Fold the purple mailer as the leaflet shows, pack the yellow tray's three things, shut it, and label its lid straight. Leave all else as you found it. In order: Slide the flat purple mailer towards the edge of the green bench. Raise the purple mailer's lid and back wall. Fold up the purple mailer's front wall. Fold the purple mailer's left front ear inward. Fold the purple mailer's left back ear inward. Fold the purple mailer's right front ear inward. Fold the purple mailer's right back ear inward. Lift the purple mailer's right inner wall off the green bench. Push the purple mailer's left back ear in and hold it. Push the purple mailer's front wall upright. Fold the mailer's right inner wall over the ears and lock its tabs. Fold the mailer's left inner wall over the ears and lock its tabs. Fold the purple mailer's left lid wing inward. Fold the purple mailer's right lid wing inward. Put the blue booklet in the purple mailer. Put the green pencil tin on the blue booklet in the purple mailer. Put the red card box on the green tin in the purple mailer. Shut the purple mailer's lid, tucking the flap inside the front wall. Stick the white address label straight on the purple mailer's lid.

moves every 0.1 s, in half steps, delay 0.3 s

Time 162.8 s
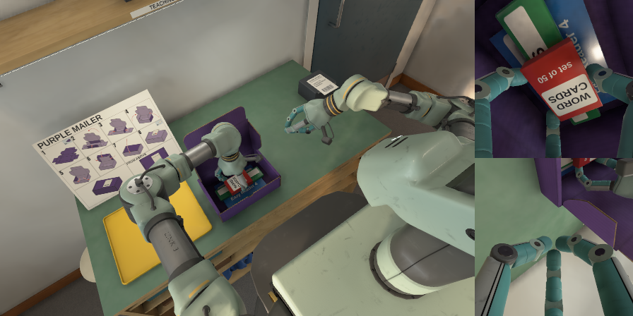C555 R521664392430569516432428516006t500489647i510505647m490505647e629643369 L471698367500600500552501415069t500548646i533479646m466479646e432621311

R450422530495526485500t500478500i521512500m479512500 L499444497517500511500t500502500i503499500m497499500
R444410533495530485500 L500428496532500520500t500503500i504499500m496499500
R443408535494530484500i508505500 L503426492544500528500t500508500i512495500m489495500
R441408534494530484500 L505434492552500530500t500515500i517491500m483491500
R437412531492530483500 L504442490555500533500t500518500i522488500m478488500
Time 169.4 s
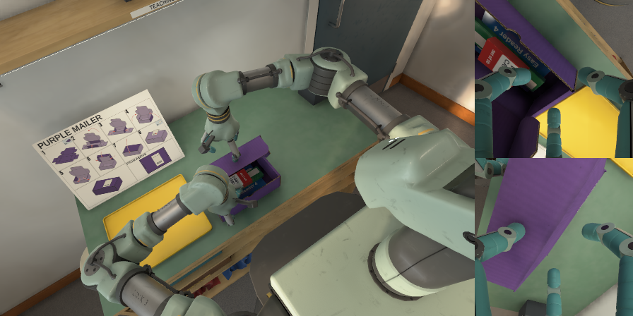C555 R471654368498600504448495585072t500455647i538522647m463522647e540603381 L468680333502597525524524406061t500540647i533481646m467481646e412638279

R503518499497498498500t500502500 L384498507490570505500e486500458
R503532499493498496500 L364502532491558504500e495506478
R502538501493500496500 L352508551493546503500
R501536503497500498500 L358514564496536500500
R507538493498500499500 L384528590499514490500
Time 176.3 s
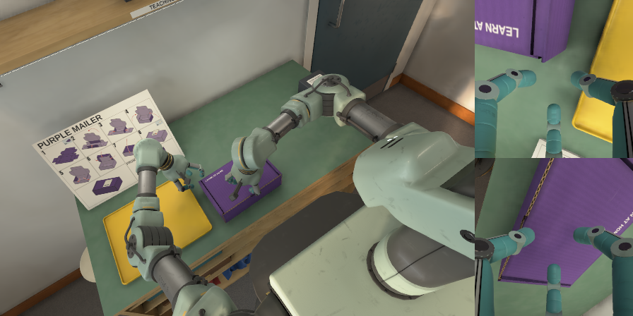C555 R483681356486596523448473581049t500467647i528516647m471517647e547624382 L431700371532594513472522407043t500529647i526485647m474485647e426649294

R605498614535508515500t500502501i500500502m500500502 L503468499t500496498i494504497m506503497
R604500613538508515500t500499503m496502504 L500464500t500485493i481511489m519511489
R605500611536508514500t500510497i488493495m512493495 L500464500t500497499i495503498m505503498
R608504606535508513500t500502500i501500500m500500501 L500464500t500487494i484509491m515509491
R616508602532506513500i503502501 L501464498t500485492i481510487m518510487
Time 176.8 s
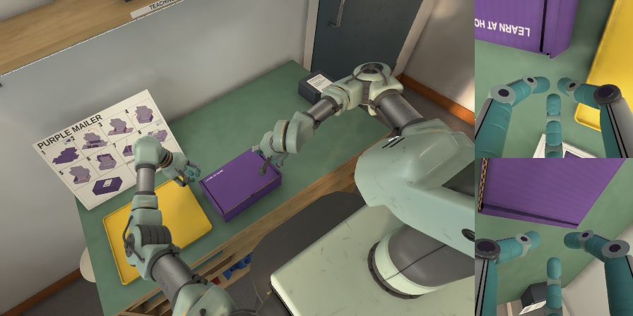C555 R504677381477585547457448574032t500474646i520511646m480512646e574623389 L431695371532594513472522407010t500513645i511494645m489493645e426647294

R619512597532506513500 L501462498t500504502i504497503m496497503
R621514593533506511500m497502501e644502449 L501464498t500503502i502499502m498499502
R621514593531506510500e627490445 L504464498503502499500t500504502i504498502m496498502
R621514593531506510500e614482444 L508466498504504500500t500496498i495503497m505503497
R621516593530506512500e599480444 L514470497507506500500t500498499i497501499m502501499
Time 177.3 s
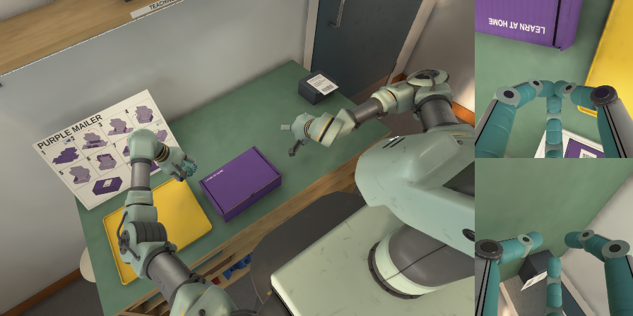C555 R529679406473568568467427560031t500476646i520512646m480512647e609629384 L431688372532594513472522407001t500509645i507496644m493496644e424644294

R619514592530506512500 L517470496509506501500t500491496i489506494m511506494
R621516593530506512500 L522474495510506499500t500491495i488506493m511506493
R619514592530506512500 L525476494512508500500t500498499i497501498m503501498
R618518594533506511500 L526478493513508499500t500503502i504497503m496497503
R606522594533506511500 L525478494513508499500t500503502
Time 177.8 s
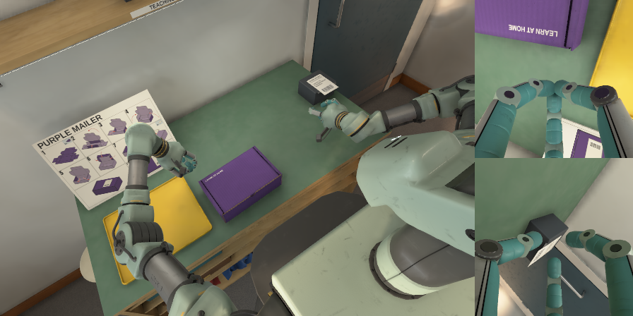C555 R556683428472548583477413543032t500476646i521512646m479512647e634625371 L434681372532593516469526409000t500508645i506497644m494497644e422641294

R567534585532504513500e479538508 L520480494510508499500m498498502
R525538568528502515500 L518484495507506500500
R496528540519500512500 L509490496504504500500
R492512516510500506500
hold
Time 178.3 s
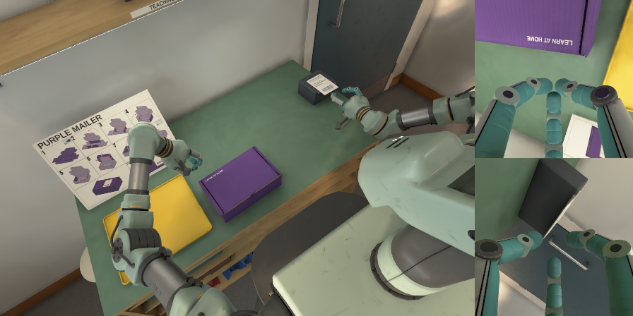C555 R578687447473527592486404523032t500476646i521512646m479512647e641627365 L439677371533592522464534413005t500511646i509495647m491495646e421643291

hold
hold
hold
hold
L499498497
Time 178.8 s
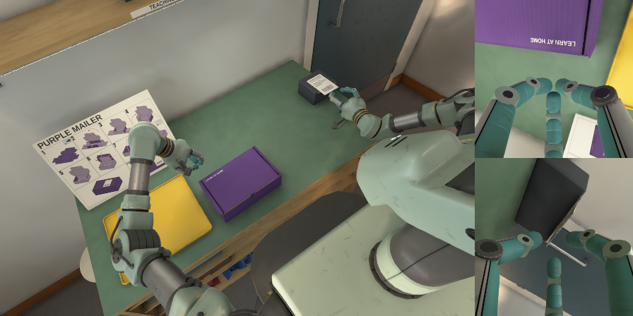C555 R577691453471517594491402515032t500476646i521512646m479512647e637633367 L440676371533592523463535414006t500511646i510494647m491494646e421643290

R499494497 L498498496
hold
hold
hold
L499498497
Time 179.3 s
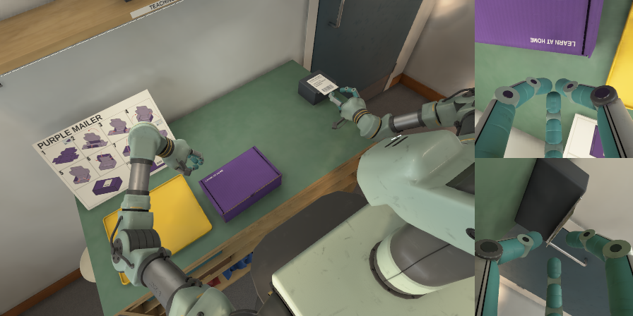C555 R577691453471517594491402515032t500476646i521512646m479512647e637633367 L440676371533592523463535414006t500511646i510494647m491494646e421643290

hold
R496496502
R490496512500502500500
R481496523
R473496535
R473496539
R476496537
R482496524
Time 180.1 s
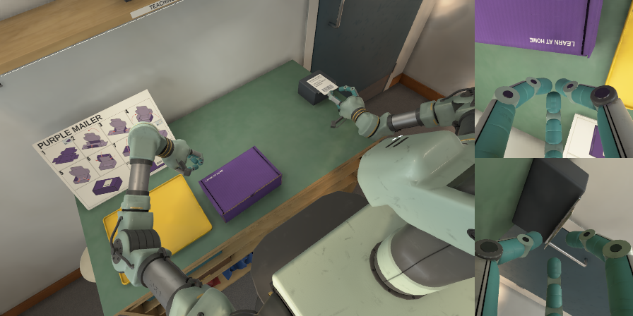C555 R576691455472517594491402515032t500476646i521512646m479512647e635633368 L440676371533592523463535414006t500511646i510494647m491494646e421643290

hold
hold
hold
hold
hold
